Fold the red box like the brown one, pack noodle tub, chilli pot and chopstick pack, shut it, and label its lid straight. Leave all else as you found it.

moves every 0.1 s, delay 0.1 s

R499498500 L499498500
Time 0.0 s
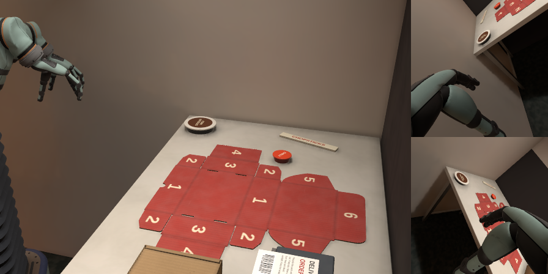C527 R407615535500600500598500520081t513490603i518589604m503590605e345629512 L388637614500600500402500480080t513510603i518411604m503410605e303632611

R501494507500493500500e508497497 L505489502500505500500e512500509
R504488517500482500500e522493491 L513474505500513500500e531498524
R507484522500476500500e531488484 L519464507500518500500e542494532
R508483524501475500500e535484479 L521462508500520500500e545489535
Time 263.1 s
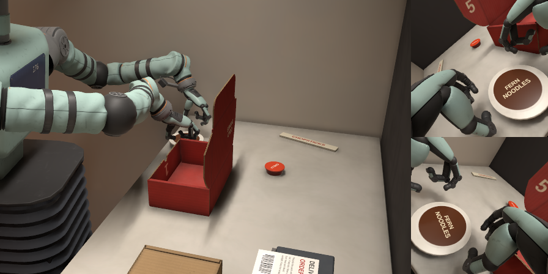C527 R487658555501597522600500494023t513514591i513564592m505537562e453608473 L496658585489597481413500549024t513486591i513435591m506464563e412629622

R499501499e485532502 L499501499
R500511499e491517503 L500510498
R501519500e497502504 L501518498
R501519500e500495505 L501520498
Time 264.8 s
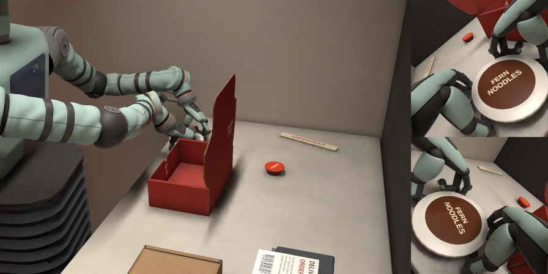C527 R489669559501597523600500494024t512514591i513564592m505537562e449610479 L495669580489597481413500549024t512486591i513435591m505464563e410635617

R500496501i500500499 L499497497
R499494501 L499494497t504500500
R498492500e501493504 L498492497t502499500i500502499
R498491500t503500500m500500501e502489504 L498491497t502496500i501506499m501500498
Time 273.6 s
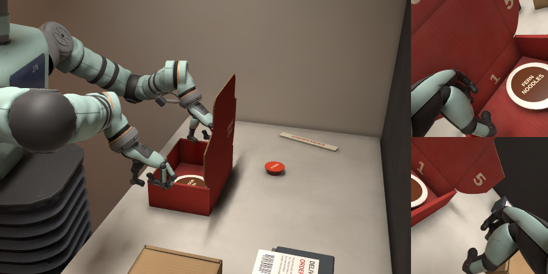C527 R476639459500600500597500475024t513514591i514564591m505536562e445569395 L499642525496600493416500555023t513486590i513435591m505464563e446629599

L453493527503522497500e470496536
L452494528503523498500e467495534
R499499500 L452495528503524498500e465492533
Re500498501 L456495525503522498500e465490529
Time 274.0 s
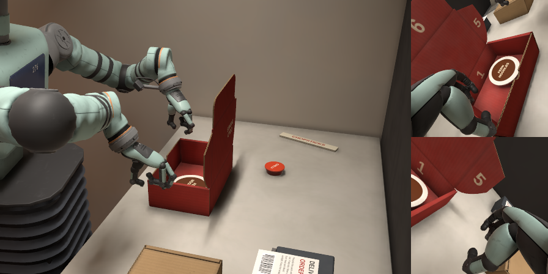C527 R475639459500600500597500475024t513514591i514564591m505536562e445569395 L482639536499600498436501577023t513486590i514435591m505464563e432626615

L473497515502513500500
hold
L498500500500501501500
hold
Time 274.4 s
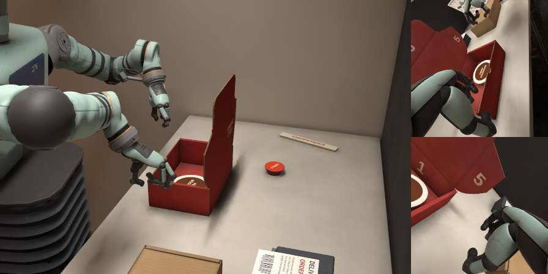C527 R475639459500600500597500475024t513514591i514564591m505536562e445569395 L472639542501600500450500587023t513486590i514435591m505464563e426624619

hold
hold
hold
hold
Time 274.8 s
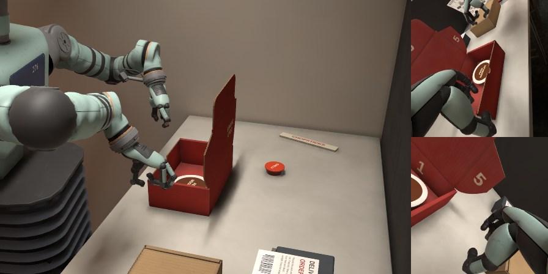C527 R475639459500600500597500475024t513514591i514564591m505536562e445569395 L472639542500600500450500587023t513486590i514435591m505464563e426624619

L499499500
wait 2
B501500499
B508498489
B521496472
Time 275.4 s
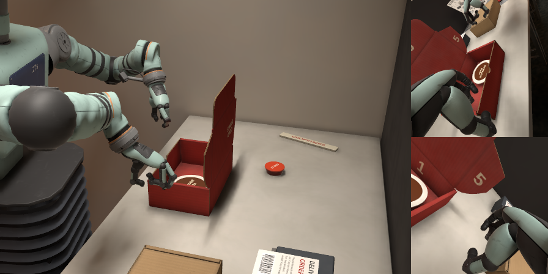C527 R475638458500600500596500473024t513514591i514564591m505536562e445569394 L473639541501600500451501587023t513486590i514435591m505464563e429624618

B534493456
B540491448
B540492449
B532494459
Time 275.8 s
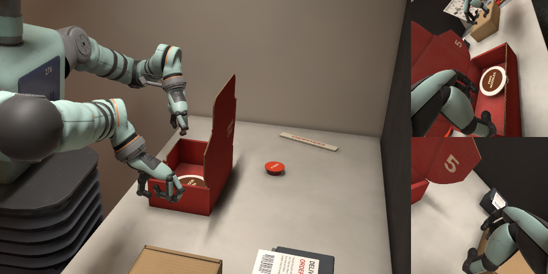C527 R484639440499600500592500461024t513514591i514564591m505536562e444569379 L493639523500600500463500593023t513486590i514435591m505464563e461624603

B519496475
L491495504
hold
hold
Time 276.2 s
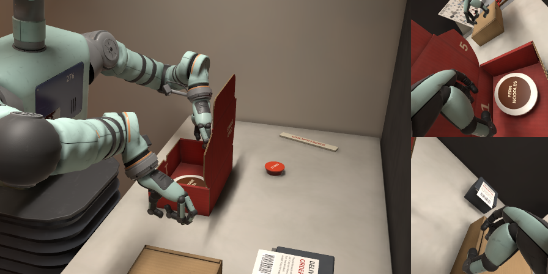C527 R486639431500600500590500455024t513514591i514564591m505536562e443568375 L500639513500600500469500595023t513486590i514435591m505464563e470624599

hold
hold
hold
hold
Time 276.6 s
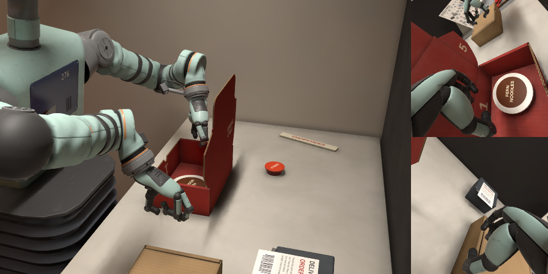C527 R486639431500600500590500456024t513514591i514564591m505536562e444569375 L500639513500600500469500595023t513486590i514435591m505464563e470624598

hold
hold
hold
Lt500500501i500499502
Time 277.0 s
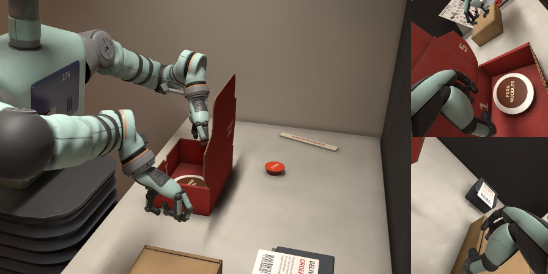C527 R486639431500600500590500456024t513514591i514564591m505536562e444569375 L500639513500600500469500595023t513486590i514435591m505464563e470624598

Lt501503506i500495508m499499508
Lt501511512i501486512m499493524
Lt500519512i502483511m498470539
Lt500520506i504483504m499454532
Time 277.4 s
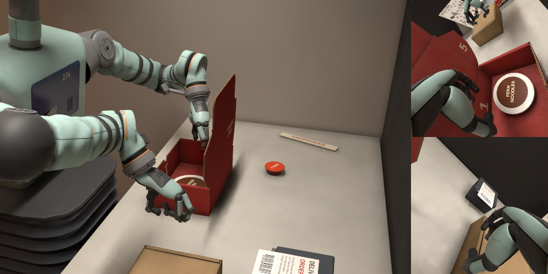C527 R486639431500600500590500456024t513514591i514564591m505536562e444569375 L500639513500600500469500595038t514493600i514424602m504461581e470624598

Lt500514501i502491500m499460516
Lt499507500i502496500m500477503
Lm500487500
hold
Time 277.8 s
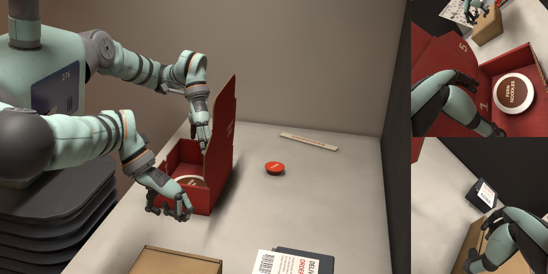C527 R486639431500600500590500456024t513514591i514564591m505536562e444569375 L500639513500600500469500595080t513511603i517411604m503416606e470624598

hold
L504501538500502500500t500497501i500502501m500499500e471497522
L510503574499505500500t500493502i500504501m500502500e445494537
L511504579498506499500t500497501i500502500e448494529
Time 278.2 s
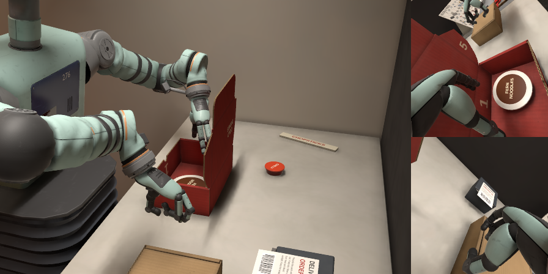C527 R486639431500600500590500456024t513514591i514564591m505536562e444569375 L502640525500600499471500596080t513509604i517414605m503411606e457623607

L513504570499505499500t500496501m500501500e465495517
L516504559500505500500t500490502i500505501m500503500e481495509
L519503549500505500500t500501500i501500500e494495504
L520502539500505499500e504495501
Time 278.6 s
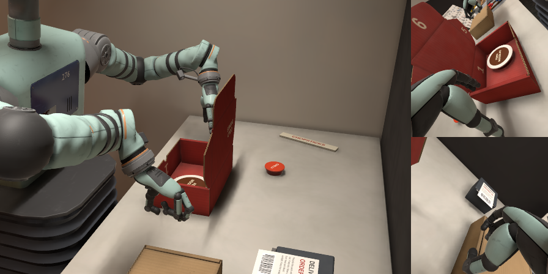C527 R486639431500600500590500456024t513514591i514564591m505536562e443569375 L510642556500600496480504598072t513501606i517418606m503414606e447621612

L521502530500506499500e512496499
L522502521500505500500e519496496
L524501512500504500500
L526500501501503499500
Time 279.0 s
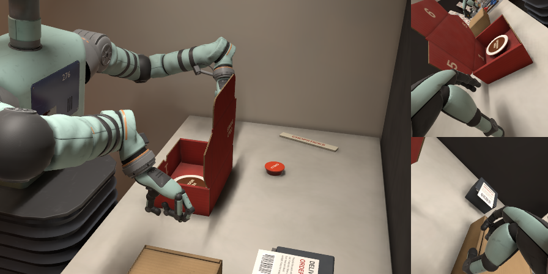C527 R486639431500600500590500456024t513514591i514564591m505536562e444569375 L521644566500600494488506599078t513506605i518416605m503415606e454619611

L528500491501503499500
L530500480500502499500
L531500469500501499500
L533500457500502499500e540508467
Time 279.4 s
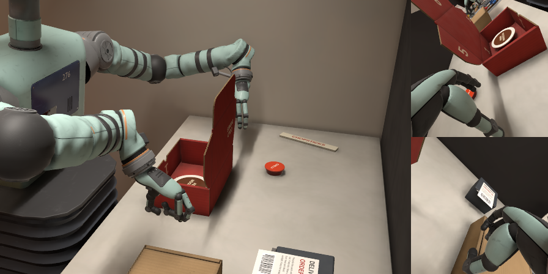C527 R486639431500600500590500456024t513514591i514564591m505536562e444569375 L533645560500600495491505599078t513506605i518416605m503415606e468619603

L535499447e543508458
L537499437499501499500
L535498434499502499500
L521497456
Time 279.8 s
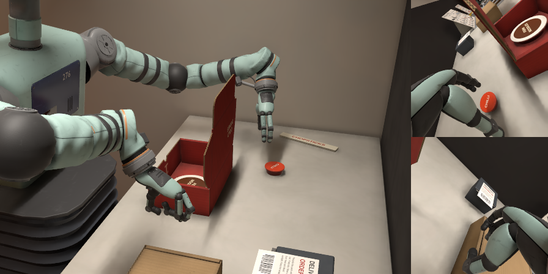C527 R486639431500600500590500456024t513514591i514564591m505536562e444569375 L549645535499600494494506600078t513506605i518416605m503415606e486620582

L506497484
hold
hold
L498513501500500499500
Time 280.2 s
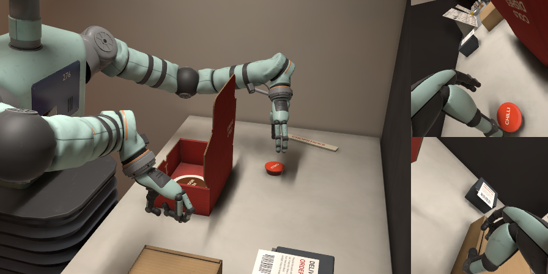C527 R486639431500600500590500456024t513514591i514564591m505536562e444569375 L552645528500600494495506600078t513506605i518416605m503415606e488620579

L499527501
L499530501
L499527500500499499500
L499523500
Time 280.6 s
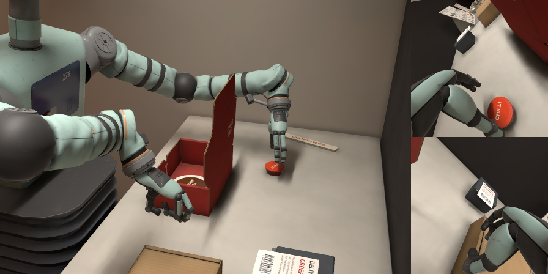C527 R486639431500600500590500456024t513514591i514564591m505536562e444569375 L553658528501600494494506600078t513506605i518416605m503415606e485626578

L498519500
L498513500
L499509500
L499504500
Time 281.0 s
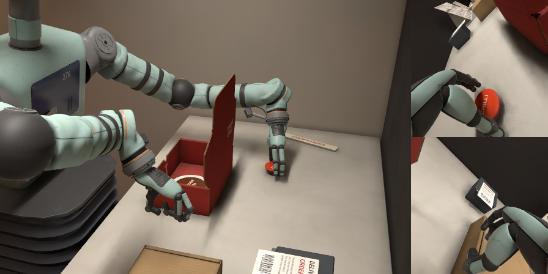C527 R486639431500600500590500456024t513514591i514564591m505536562e444569375 L552665529501600494494506600078t513506605i518416605m503415606e484629576

hold
hold
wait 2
L500498499
L500497499
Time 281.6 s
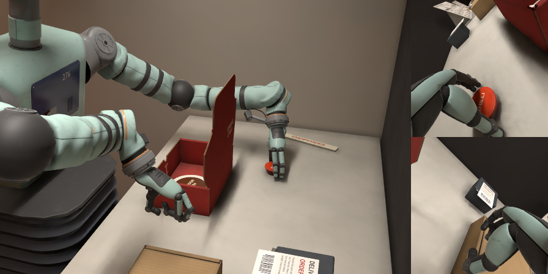C527 R486639431500600500590500456024t513514591i514564591m505536562e444569375 L552666529501600494494506600078t513506605i518416605m503415606e484629576

hold
hold
hold
Lt500495500i500506500m500505500
Lt500489500i500511500m500510500
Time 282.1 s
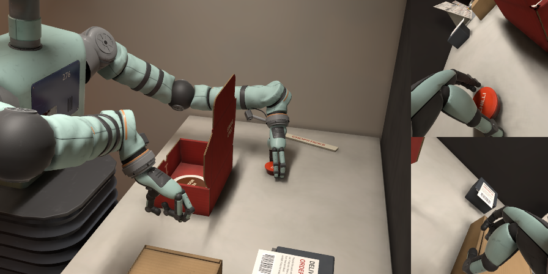C527 R486639431500600500590500456024t513514591i514564591m505536562e444569375 L553665528501600494494506600075t513505605i518418605m503416606e484629576

Lt500489500i500511500m500511500
Lt500491500i500511500m500511500
Lt500490500i500512500m500512500
Lt500490500i500510500m500512500
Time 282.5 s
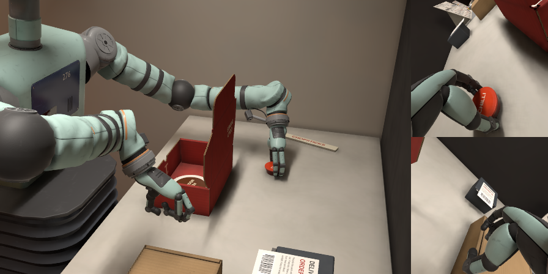C527 R486639431500600500590500456024t513514591i514564591m505536562e444569375 L553665528501600494494506600047t512492605i518432606m504433606e484629576

Lt500500499i499500500m500499500
Lt501495499i499502499m500497499
Lt501490499i499505499m500498499
Lt501490500i500507499m500501499
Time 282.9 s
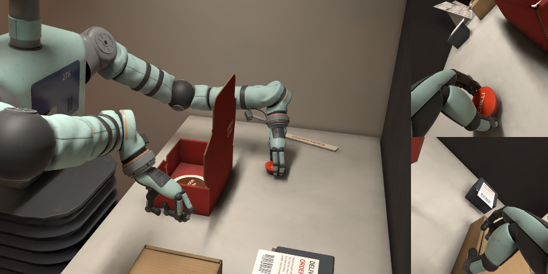C527 R486639431500600500590500456024t513514591i514564591m505536562e444569375 L553666528501600494494506600046t513491604i517432605m503432605e484629576

Lt501488499i500511499m500505499
Lm500505500
Lt500489499i500512499m500505500
Li500511499
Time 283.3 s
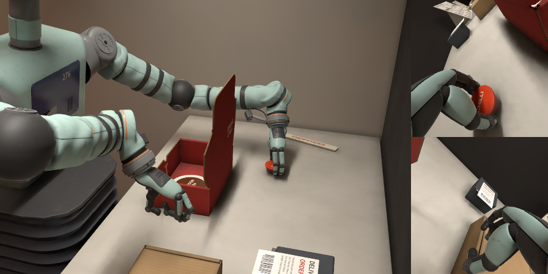C527 R486639431500600500590500456024t513514591i514564591m505536562e444569375 L553665528501600494494506600042t513489604i518434605m503434605e484629576

Lt500488499
Li499510499m500503499
hold
hold
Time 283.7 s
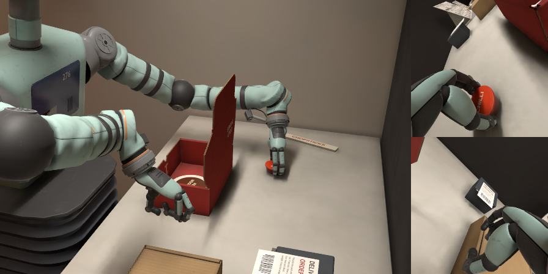C527 R486639431500600500590500456024t513514591i514564591m505536562e444569375 L553665528501600494494506600042t512489604i518434605m503435605e484629576

hold
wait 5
L498494500
L498489500
L499485500
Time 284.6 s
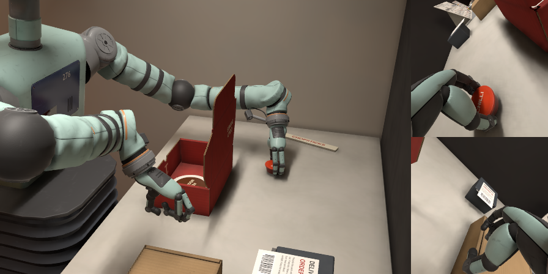C527 R486639431500600500590500456024t513514591i514564591m505536562e444569375 L552664529501600494494506600042t512489604i518434605m503435605e484628577

L499482499
L499476499
L497472504
L485473525500498500500e491494522
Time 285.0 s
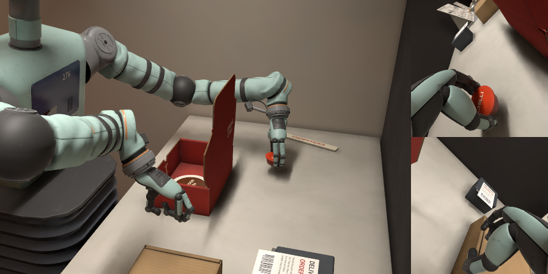C527 R486639431500600500590500456024t513514591i514564591m505536562e444569375 L552656529501600494494506600042t512489604i518434605m503435605e486624579

L474476547500496500500
L470478552499496500500
L469480548499496501500
L470482540500495501500t502488499
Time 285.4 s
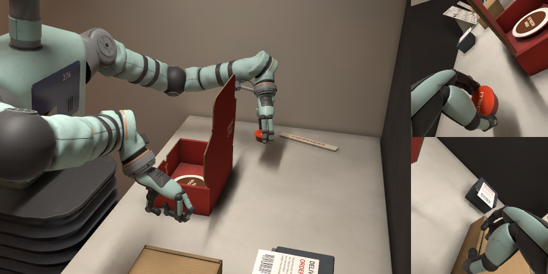C527 R486639431500600500590500456024t513514591i514564591m505536562e443569375 L542646548502600493488507599042t512489604i518434605m503435605e473621598

L472484532500495501500
L473486525500496501500
L473489519500496501500e474495517
L474491512500495501500e475499513
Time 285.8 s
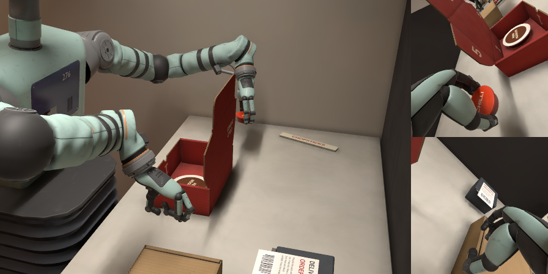C527 R486639431500600500590500456024t513514591i514564591m505536562e443569375 L531639561502600494481507598042t513490604i518434605m503435605e460617609

L475494506500495500500
L476497499500495500500
L477498491500495501500
L477499484500496501500
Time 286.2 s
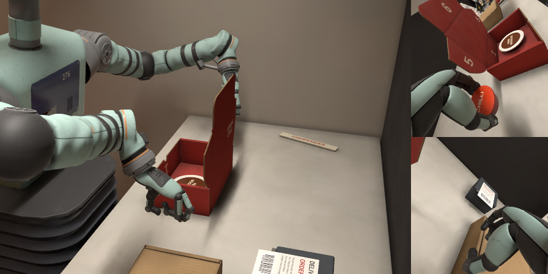C527 R486639431500600500590500456024t513514591i514564591m505536562e444569375 L520638563503600494473507596042t513490604i518434605m503435605e450618613

L478500478500496500500
L479500471500495500500e493508498
L479501465500495501500e497509497
L480503458499495500500e503508495
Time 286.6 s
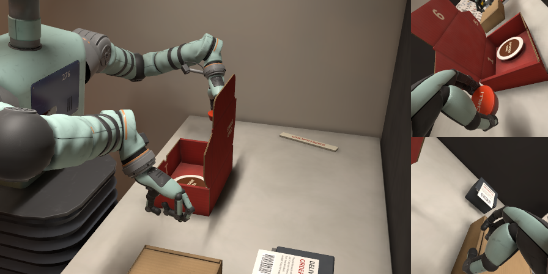C527 R486639431500600500590500456024t513514591i514564591m505536562e444569375 L511638552503600495466506594042t513490604i518434605m503435605e445621613

L481504451499495500500e511509492
L481505444500495500500e521512487
L483506443499496500500e528513481
L490503464499497500500
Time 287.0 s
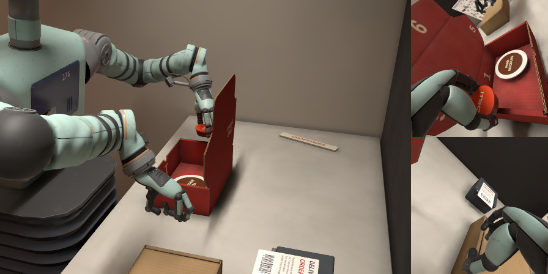C527 R486639431500600500590500456024t513514591i514564591m505536562e444569375 L502641530504600495459506591042t513490604i518434605m503435605e453625608

L496500488
hold
hold
Lt500488499
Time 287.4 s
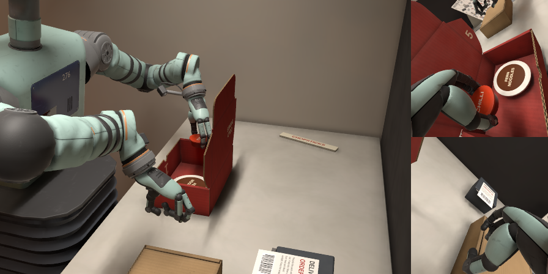C527 R486639431500600500590500456024t513514591i514564591m505536562e444569375 L500642524504600494457507590042t513490604i518434605m503435605e455626606

hold
L500499499
L500500499
hold
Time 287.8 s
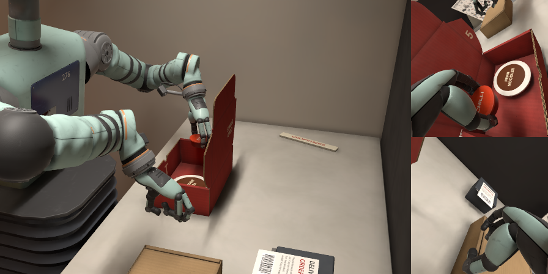C527 R486639431500600500590500456024t513514591i514564591m505536562e444569375 L501643524503600494457507590042t512489604i518434605m503435605e455626606

hold
hold
L499510501
L499522501500501501500
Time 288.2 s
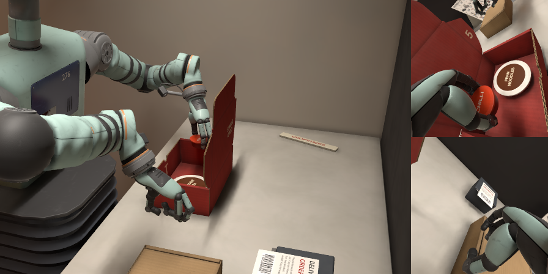C527 R486639431500600500590500456024t513514591i514564591m505536562e444569375 L501646524503600494457507590042t512489604i518434605m503435605e454628606

L499528500e486520491
L498530500e484521489
L498528500e485518490
L499525500e487515491
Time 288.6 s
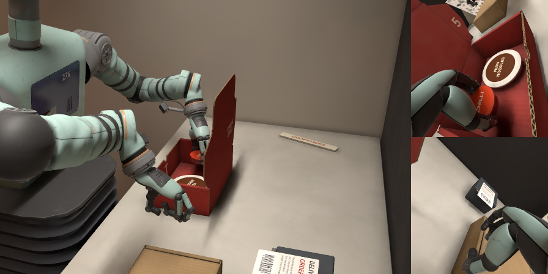C527 R486639431500600500590500456024t513514591i514564591m505536562e444569375 L500658524502600494458506590042t512489604i518434605m503435605e446636602

L499519500e490511493
L499512500e494507495
L499506500
hold
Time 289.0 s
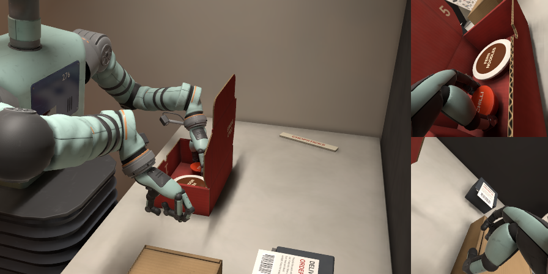C527 R486639431500600500590500456024t513514591i514564591m505536562e444569375 L501665524502600494458506591042t512489604i518434605m503435605e443640600

hold
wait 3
L499497500
hold
hold
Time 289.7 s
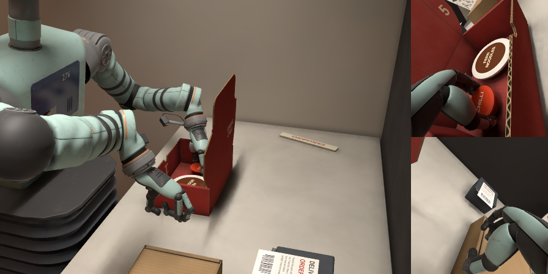C527 R486639431500600500590500456024t513514591i514564591m505536562e444569375 L501665524502600494458506590042t512489604i518434605m503435605e443639600

hold
Lt500494500i500505500m500502500
Lt501500500i500501500m500501500
Lt500501500i500499500m500499500
Lt500501500i500498500m500498500
Lt500501500i500498500m500497500
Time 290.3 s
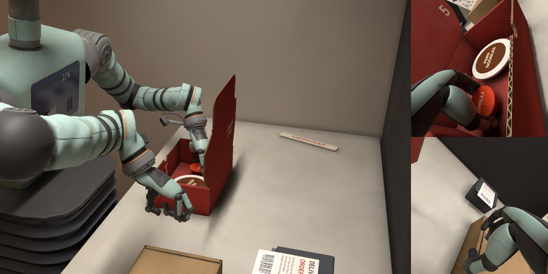C527 R486639431500600500590500456024t513514591i514564591m505536562e444569375 L501665524502600494458506590046t513492604i518432606m503434605e443639600

Lt500502500i500498500m500497500
Lt500508500i500491500m500491500
Lt500510500i500489500m500489500
Lt500507500i500492500
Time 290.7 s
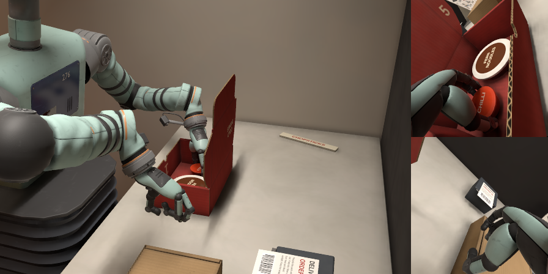C527 R486639431500600500590500456024t513514591i514564591m505536562e444569375 L501665524502600494458506590062t512499605i518423606m503425605e443639600

Lt500503500
hold
hold
Lt500499500
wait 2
L499491500
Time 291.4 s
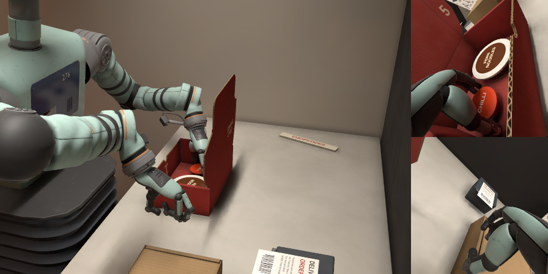C527 R486639431500600500590500456024t513514591i514564591m505536562e444569375 L501665524502600494458506590067t512501605i518420606m503421605e443639600

L499481500
L499470500
L499461499e522480509
L499457499e524476509
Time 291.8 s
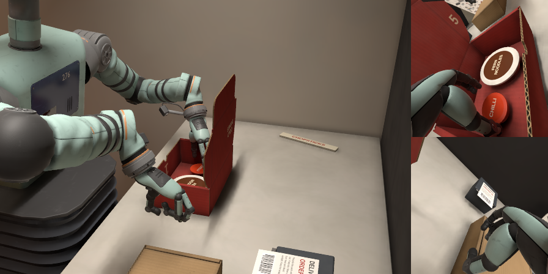C527 R486639431500600500590500456024t513514591i514564591m505536562e444569375 L501653524503600494458506590067t512501605i518420606m503421605e450633604

L499459500e522475509
L499475500
L499491500
hold
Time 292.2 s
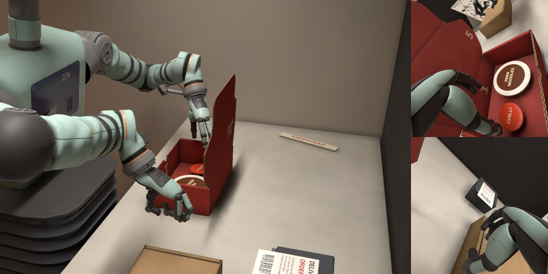C527 R486639431500600500590500456024t513514591i514564591m505536562e444569375 L501642524502600494458506590067t512501605i518420606m503421605e456625607

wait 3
Lt500501500
Lt500503500i498497500m500510499
Lt500506500i496494499m501532485
Lt501508499i496493498m501538469
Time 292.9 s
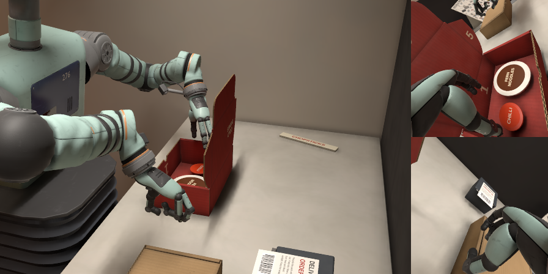C527 R486639431500600500590500456024t513514591i514564591m505536562e444569375 L501642524502600494458506590063t512506605i515416605m504444597e456625607

Li497494498m501529465
Lt500504499m501512476
hold
Lm501501495
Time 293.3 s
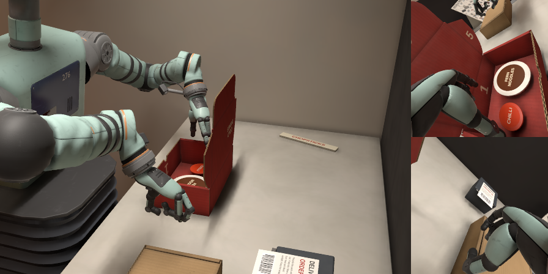C527 R486639431500600500590500456024t513514591i514564591m505536562e444569375 L501642524502600494458506590060t513510603i513411604m505464566e456625606

Lm500500496
hold
hold
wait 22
L502499530498487501500t500496501i499508501e470500511
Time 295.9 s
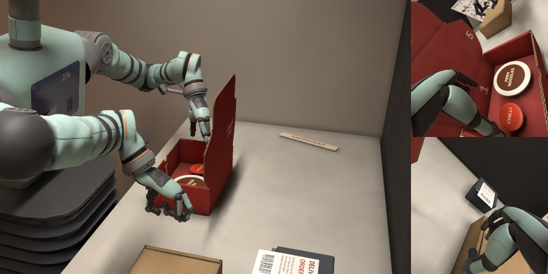C527 R486639431500600500590500456024t513514591i514564591m505536562e444569375 L501642524502600494458506590061t513511603i513411604m505464563e456625606

L505500561496474501500t500492501i499515493e441501519
L506501569496470501500t500489497i500517488e439502514
L509501566497470501500t500488491i501512488e452503505
L515500559497470501500t500488487i501508494e467504500
